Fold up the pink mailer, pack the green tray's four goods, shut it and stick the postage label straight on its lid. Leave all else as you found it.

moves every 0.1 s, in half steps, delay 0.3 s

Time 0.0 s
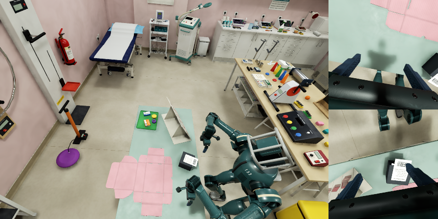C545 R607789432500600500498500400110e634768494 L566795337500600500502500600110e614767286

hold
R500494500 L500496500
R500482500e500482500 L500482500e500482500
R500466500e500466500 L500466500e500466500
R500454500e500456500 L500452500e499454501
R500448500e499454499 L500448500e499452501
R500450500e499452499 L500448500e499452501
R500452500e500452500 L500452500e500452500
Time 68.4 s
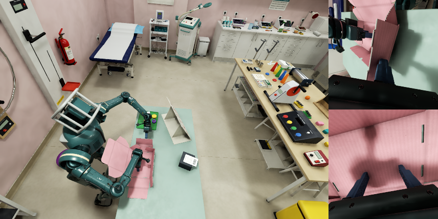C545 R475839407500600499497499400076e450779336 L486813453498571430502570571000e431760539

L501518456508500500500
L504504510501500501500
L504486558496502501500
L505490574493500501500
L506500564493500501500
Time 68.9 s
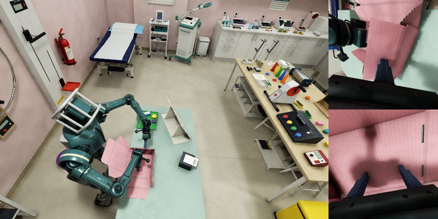C545 R475839407500600499497499400076e450779336 L486814436499576435502565576000e441759530

L505508557496500501500
L505508557497500500500
L505514557496500501500
L505518557
L504522555497500500500
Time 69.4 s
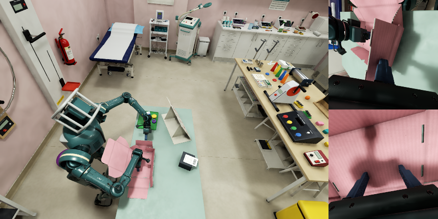C545 R475839407500600500497500400076e450779336 L486812452498573431502569573000e432759538

L505520560500500500500
L506510573508500500500
L507500580517500501500e481476515
L506498554514500501500
hold
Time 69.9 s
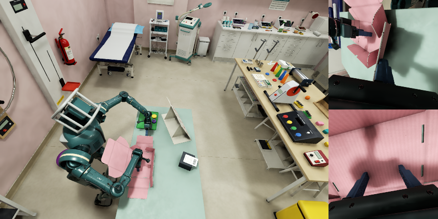C545 R475839407500600499497499400076e450779336 L486816467498571430502570571000e425761543

L501504501
hold
R500532497 L503498500503500500514
R500514500 L504472499508500500507
R501492499501502501485 L505444493518500500512
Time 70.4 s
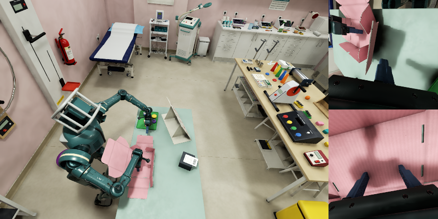C545 R475839407500600499497499400076e450779336 L487815478498577436502564577000e422758545

R507472493507502499500 L501420477528500499500
R514452485513502499470 L497412457537500499521
R514450479516500499500 L494438422543500499500
R515452475516500499473 L493472391543500499516
R517454468517500498500 L490494372543500499500e602452401
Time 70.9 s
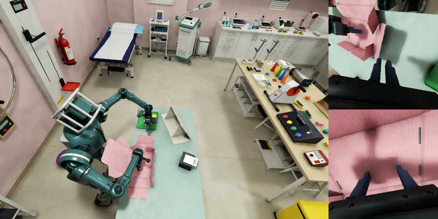C545 R476835406500600503497503400061e450778335 L487802475499586449502551586016e424753545

R518454457518500500476 L487504372540500499516
R517458444521500500500 L485520376540500499500
R518464433521500500487 L481540386537500499520
R520484418524500500500 L473572414523500498500
R522502405528500499500 L470598446507500499517
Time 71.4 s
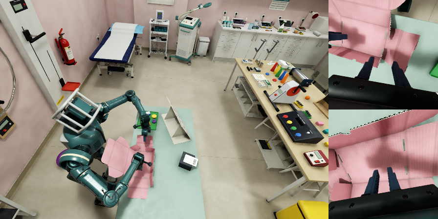C545 R481822397501598518497519402017e445773322 L484797446499599485503515599049e447740523

R526520394531500499500 L472612472500500500500
R529530391534500499493 L477608486
R544536399534500499500e460504474 L483598493e505546488
R561534418534500499500e490520501 L489586497e502538487
R580530455533498498500e529534533 L496570498
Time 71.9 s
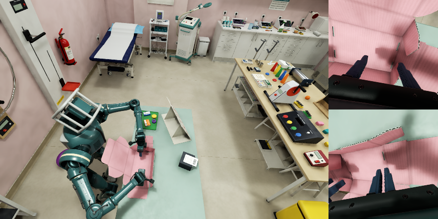C545 R486821373501590543497543410003e428772304 L478819429500600501503499600076e459746499

R590528489528498499500 L497558500
R582522520520500498500 L500544500
R563518537514500498500 L499532501
R537512547509500498500 L500524500
R517510552
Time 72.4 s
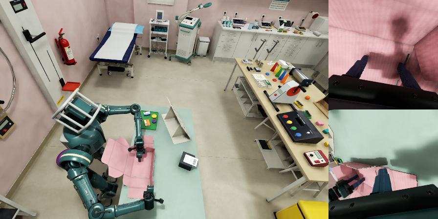C545 R505829359502573568497568427000e429777307 L476839428500600500503500600076e460756496

R507508534
hold
hold
hold
hold
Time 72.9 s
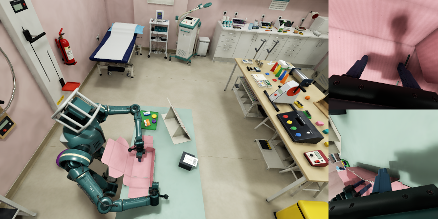C545 R512831369503569572498572431000e437781317 L476839428500600500502500600076e460757496

hold
R503504500
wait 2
R503502500
hold
R499500499
R477494499500498503500 L499528499
R452488500497496503500 L499530499
R430488509482498500500
R421492523463498501500
R434494549450498502500
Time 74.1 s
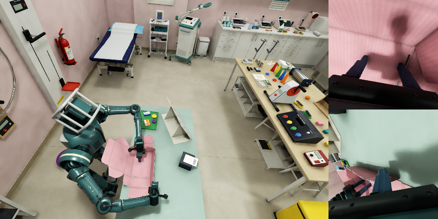C545 R510830369502570572498572430000e436781315 L476839428500600500502500600076e460757496

R459496569450498502500
R486496577469500501500
R508498571
R526504565
R538512557
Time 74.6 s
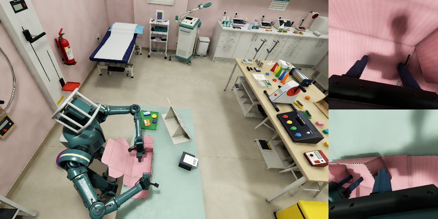C545 R493827378501589545499545411000e432774308 L476839428501600500502500600076e460757496

R536516540
R523512517
R490498477
R461484441
R463490423503500500500
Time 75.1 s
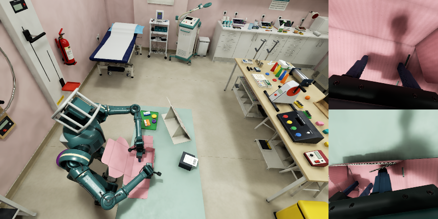C545 R499829393500591540499540409000e443776320 L476839428500600500502500600076e460757496

R483500424507500499500
R493502423510498496500
R487498423512498492500
R460502428516498488500
R433508431519498485500
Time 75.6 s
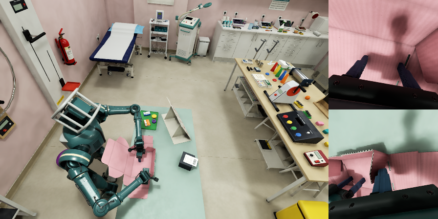C545 R493827380501590543499543410000e434775309 L476839428500600500502500600076e460757496

R413514436519496485500
R405514445519496485500
R396518462521496484500
R392520481521496484500
R393522494519498485500
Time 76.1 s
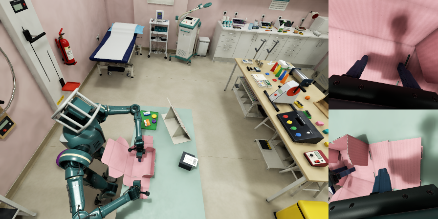C545 R479828361510583555507555417000e410770293 L476839428500600500502500600076e460757496

R405520502516498488500
R434518525510498491500
R463514552507498493500
R488512565
R507506558
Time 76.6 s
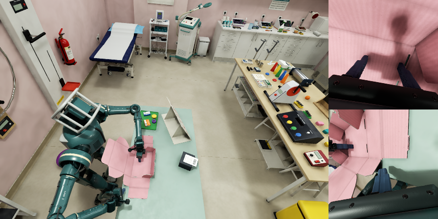C545 R451833356520569569517567428000e387752286 L476839428501600500502500600076e460757496

R535490536
R555476510
R541482498
R517494498
hold
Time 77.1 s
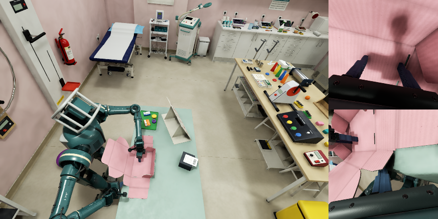C545 R449834369522567571520568430000e390758287 L476839428500600500502500600076e460757496

hold
R526488508487496509500
R552476516472494517500
R561474526459496520500e588546526
R548480548450498526500e623556548
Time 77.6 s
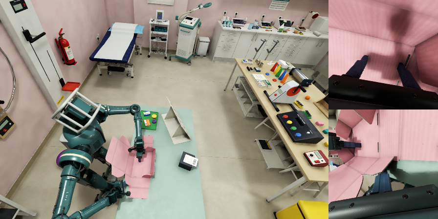C545 R454831369522567571520568430000e391759287 L476839428500600500502500600076e460757496

R533484567453500523500e634552565
R513492572471502513500e600538558
R496504568490500507500e563524543
R481518563498496510500e542528538
R477526553501494513500
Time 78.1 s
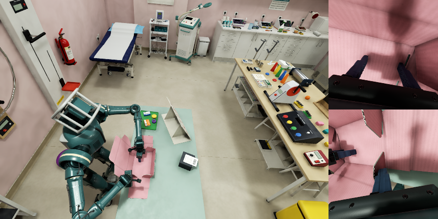C545 R465825379504590544512543410000e416772296 L476839428500600500502500600076e460757496

R480526534501496510500
R494512505500500503500
R520484466500504492500
R536470435502506485500
R528480424506504489500
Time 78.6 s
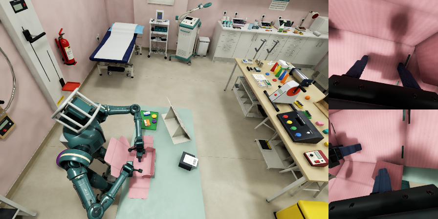C545 R460829394496592539511539408000e427779306 L476839428500600500502500600076e460757496

R516494431512494486514
R514488455521478470508
R513478475531466456512
R512472484534460451500
R515474487532460449514
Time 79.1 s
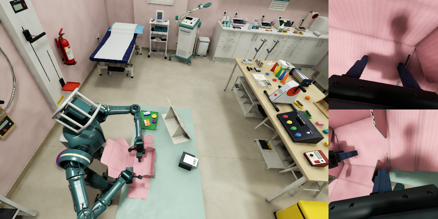C545 R465824380506590543514542410001e416772297 L476839428500600500502500600076e460757496

R517476492532462449500
R519480497528466453515
R517484498523472460500
R515488502520474469521e491524502
R514492504518476473500e500528506
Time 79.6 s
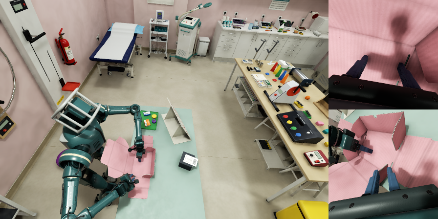C545 R468817375521567571561548437020e400765289 L476839428501600500502500600076e460757496

R514492506518478473521e505530509
R515492508517478471500
R515494508518478473521
R516494509518478473500
R516494512518478473521
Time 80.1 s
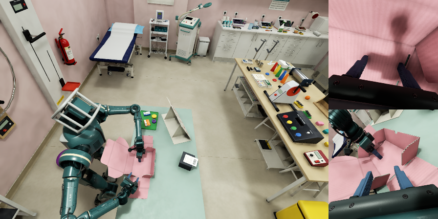C545 R472813376520545587586535462059e399770290 L476839428500600500502500600076e460757496

R516494512517478474500
R516494509517480474521
R516494509517480471500
R514496509515482475500
R511498506509488486500
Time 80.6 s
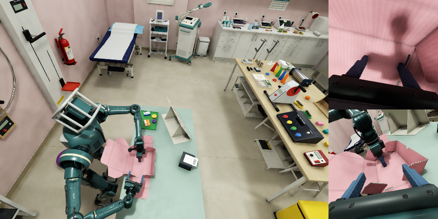C545 R475811379510525596598516486095e403781295 L476839428500600500502500600076e460757496

hold
hold
hold
R496506514500502497500 L499526501
R490510528500502492500 L499524501
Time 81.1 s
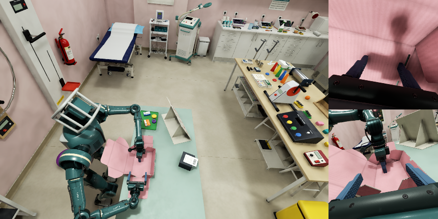C545 R478809380501514599600499499110e408788300 L476839428500600500502500600076e460757496

R485514525
R484516515
R490522507
R499524501
R503520500
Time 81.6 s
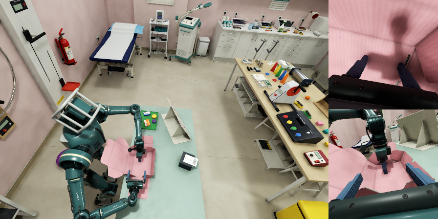C545 R475811384502513599600495498110e406790301 L476839428500600500502500600076e460757496

R506514500
R513510499
R523508498
R527510500
R530510500497500500496
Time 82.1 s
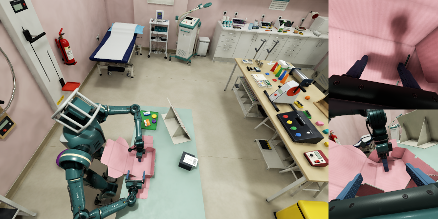C545 R474815385502513599600496498110e405791302 L476839428500600500502500600076e460757496

R524512500499500501500
R518514500500500503487
R513516499500500506500
R508516500498500504485
R507518499498502504500
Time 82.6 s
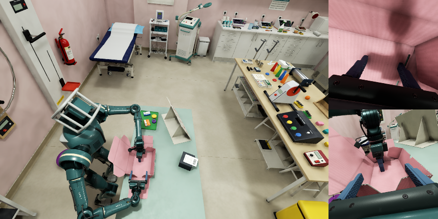C545 R480816385502514599600497498106e410793305 L476839428500600500502500600076e460757496

R504518499498502504483
R504522499
R504522499497500503485
R504524499
R506522500
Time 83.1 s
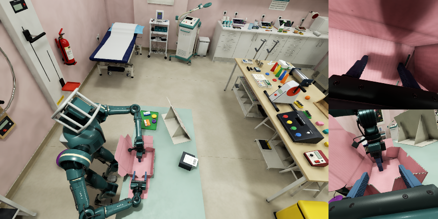C545 R481818385502513599600499498071e411794306 L476839428501600500502500600076e460757496

R506522500
hold
R504522499
hold
R504522499497502505495
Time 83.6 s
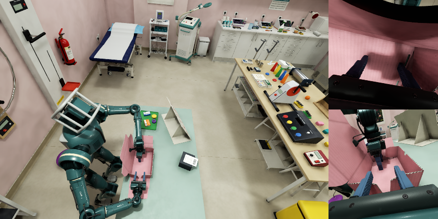C545 R481819385501513599600498499054e411795307 L476839428501600500502500600076e460757496

R506524500
R507524499497502503492 L499520501
R507524499 L501500501
R507520499 L506476500499502501491
L514442498493500501500
R503520497 L521418497487500501478
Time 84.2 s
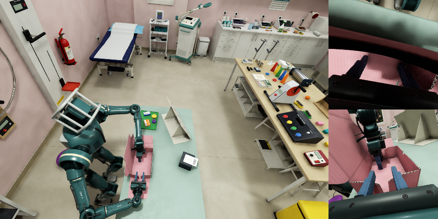C545 R481820385502512599600498499041e411796307 L476839428501600500502500600076e460757496

L529402496482500500500
L531390496480500502481
L531390507479500500500
L530398527477500502482
L524426562477500502500
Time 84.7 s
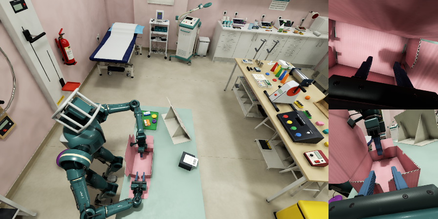C545 R482820385502512599600498499040e411796307 L481820428500599490503510599049e458750502

L516456596477500502486e441500604
L509478615477500502500e428510608
L508486619477500502490e421514598
L506490621479500503500
L506496618480500502492
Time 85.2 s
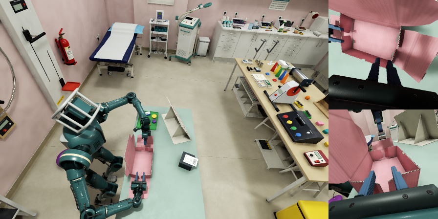C545 R482820385502512599600498499041e411796307 L486799443500595469502531595016e449745521

L504518609479500500500
L501544596477500502500
L499570568480500502500
L500582535482500500500
L498578504480500502500
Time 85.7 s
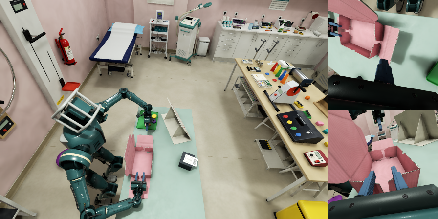C545 R482820385502512599600498498040e411796307 L487799474499586450502550586000e428750543

L499570484477500502500
L501556475479500500500
L501540475484498501500
L502522485492498500500
hold
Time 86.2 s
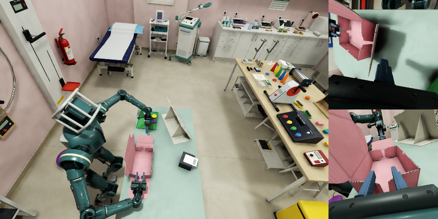C545 R482820385502512599600498498040e411796307 L486818478498575433502567575000e421759546

L501502499
hold
L502504496499500501514
L505510479499500501509
R503520500 L508514461500500500521
L505500452e523496487
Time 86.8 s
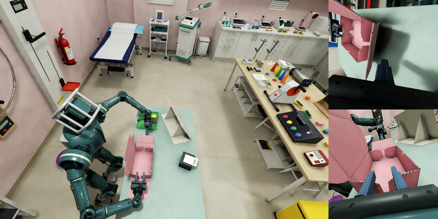C545 R482820385502512599600498498040e411796307 L486822476499571429501571571000e421763545

L501480450501500501524
L502470445
L502472439500500500522
L502480436500500500500
L501488435503500500516
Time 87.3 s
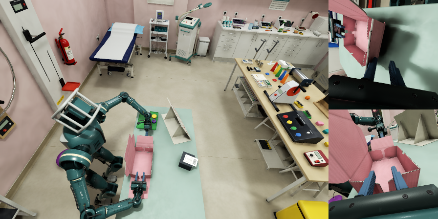C545 R482820385502512599600498498040e411796307 L486820465499571429501571571034e426762543

L501500435511500501500
L499508436517502501496
L496516445521502508500
L494522452527502516491
L492526461536504522500
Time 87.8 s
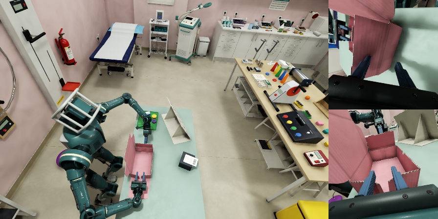C545 R482820385502512599600498498040e411796307 L486817448499575434501566575061e434761537

L487530474544506528497
L488532487549508531500
L489534497551512532494
L487536501548514532500
L484536503544516533500
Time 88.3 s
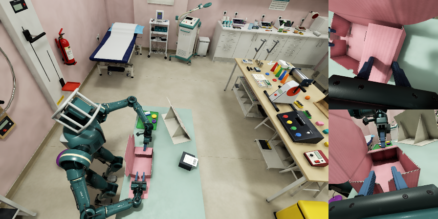C545 R482820385502512599600498498040e412796307 L484822438483590460495540592047e449756521

L481540509541518536500
L482540513536518535496
L487536512527516530500
L487532506516510526484
L488526505502500517500
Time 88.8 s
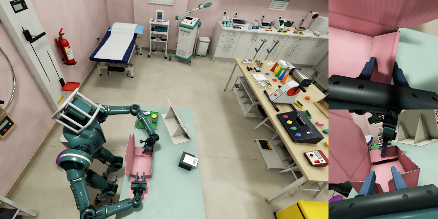C545 R482820385502512599600498498039e412796307 L481829439454589502503499600038e460756495

L490518501491494511490
L490518507487494506490
L491514511488494505490
L492512512494496505490
L492512510501500504490
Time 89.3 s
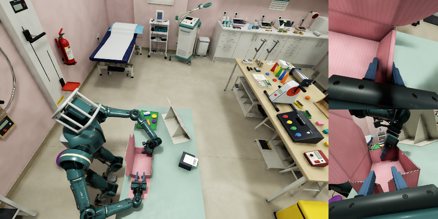C545 R482820385502512599600498498041e412796307 L479832441441581506504496600026e461762485

L494512508504502502490
L494512508504502502490
L495512507504502502491
L496512504504502502492
L496512501503502503494
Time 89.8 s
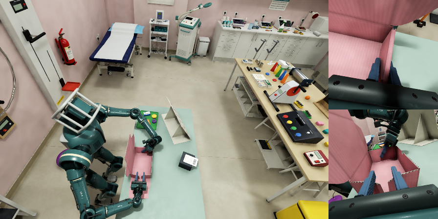C545 R482821385502512599600498498040e412796307 L479832442441580499501502600016e460763490

L496512498500502503495
L496512498500500503495
L496512498499500501495
hold
hold
L496520498
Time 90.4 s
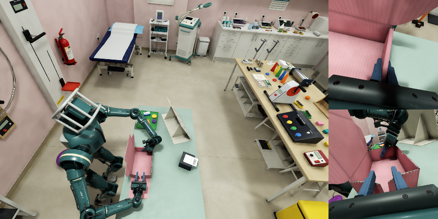C545 R482821385502512599600498498040e412796307 L479832443441580501501499600009e460763489

L496528498
L496534498
L496538498497502503515
L494536500
hold
L493526501501502507489
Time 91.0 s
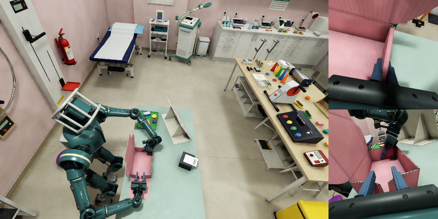C545 R482820385502512599600498498041e412796307 L479834443441581501501499600009e460763489

hold
hold
hold
hold
hold
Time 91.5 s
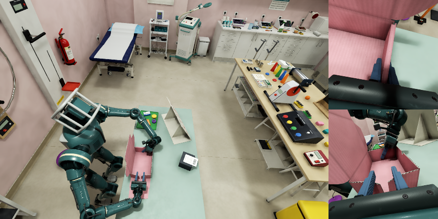C545 R482820385502512599600498498041e412796307 L479835442444583501501500600011e460764490

R501498499
R503480495494504508496
R507476478482520522500
R511486455468536534492
R512500444461546540500
R510506442460548542494
R509514441458548543500
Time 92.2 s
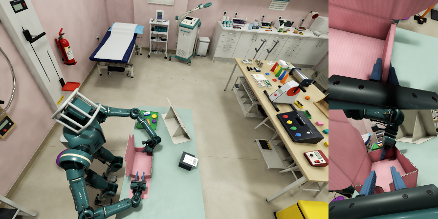C545 R482817383507519598600505492037e410791303 L480835442444583501501500600011e460763490

R509520438461548543494
R509526438461548543500
R508530437459550545494
R505532437458550543500
R503532435458550543496
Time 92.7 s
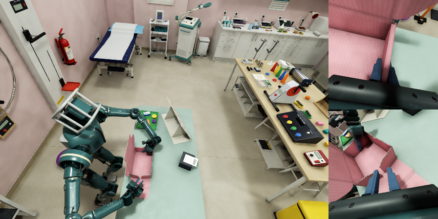C545 R484819368530560574579528446019e403770291 L480835442444583501501500600011e460763490

R502530436458548543500
R502530436458548543493
R499532442459550545500
R497536449462546542500
R498542462473532530500
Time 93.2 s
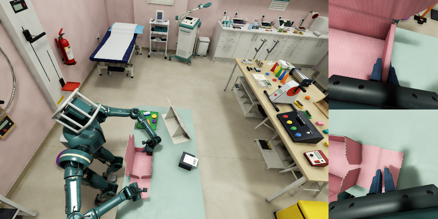C545 R484826351524592532534523409007e409767292 L480835442444583501501500600011e460763490

R500546473485516516500
R499542484
R500534494
R501520499
hold
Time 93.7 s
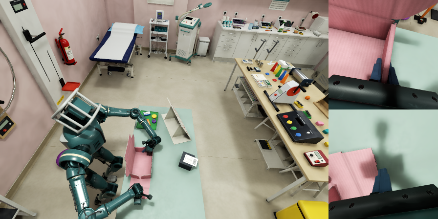C545 R484835339501600500498500400000e420771298 L480835442444583501501500600011e460763490

hold
R503504506
R502506511
R502506523e510498505
R501504528503500500500
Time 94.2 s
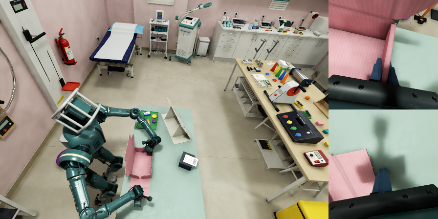C545 R483839338500600500498500400000e420772299 L480835442444583501501500600011e460763490

R502496523508500500500
R504484510514500501500
R504474510527500500500
R502470511540500499500
R502470514550498498500
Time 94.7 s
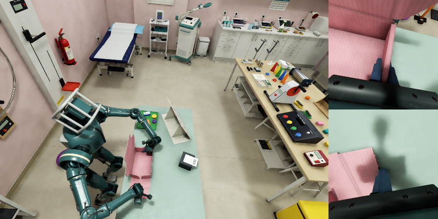C545 R483839341500600502498502400000e421772299 L480835442444583501501500600011e460763490

R502470517555498499500
R503476521557500500500
R504488529557500500500
R504502537554500500500
R505508544545500500514
